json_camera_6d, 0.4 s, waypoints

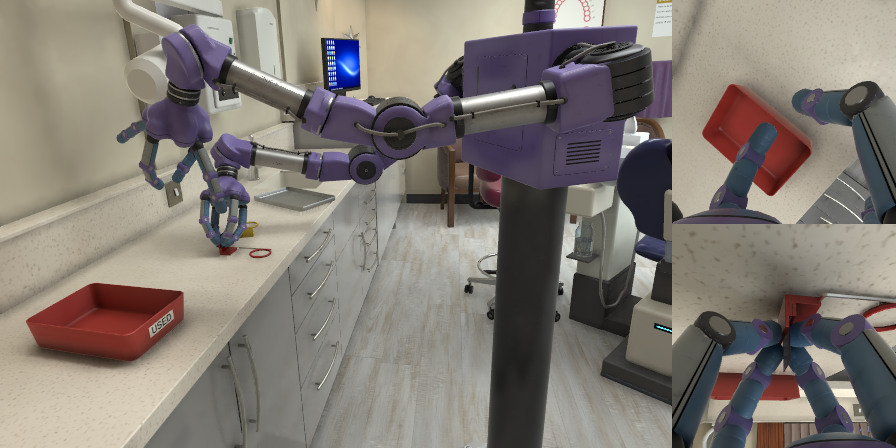R -313 46 1285, -1 96 -28, 62 -21 -75, 8, tips 0 -15 177, 14 2 176, 0 12 176, -13 0 176. L -352 -96 983, -33 78 52, 49 -33 81, 28, tips 0 24 179, 146 0 157, 0 -24 179, -146 0 157. Camera 471, -6 -95 -32
{"right": {"position": [-0.313, 0.046, 1.285], "rotation": [0.781, 0.178, 0.598, 0.624, -0.213, -0.752], "gripper": 0.008, "thumb": [0.000, -0.015, 0.177], "index": [0.014, 0.002, 0.176], "middle": [0.000, 0.012, 0.176], "ring": [-0.013, 0.000, 0.176]}, "left": {"position": [-0.352, -0.096, 0.983], "rotation": [-0.803, -0.528, 0.275, 0.492, -0.329, 0.806], "gripper": 0.028, "thumb": [0.000, 0.024, 0.179], "index": [0.146, 0.000, 0.157], "middle": [0.000, -0.024, 0.179], "ring": [-0.146, 0.000, 0.157]}}

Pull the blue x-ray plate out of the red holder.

{"right": {"position": [-0.303, 0.045, 1.289], "rotation": [0.603, 0.129, 0.787, 0.782, -0.292, -0.551], "gripper": 0.000, "thumb": [0.000, -0.013, 0.175], "index": [0.010, -0.002, 0.174], "middle": [-0.001, 0.010, 0.175], "ring": [-0.010, 0.001, 0.174]}, "left": {"position": [-0.352, -0.095, 0.983], "rotation": [-0.803, -0.528, 0.275, 0.493, -0.330, 0.805], "gripper": 0.028, "thumb": [0.000, 0.024, 0.179], "index": [0.146, 0.000, 0.157], "middle": [0.000, -0.023, 0.179], "ring": [-0.146, 0.000, 0.157]}}
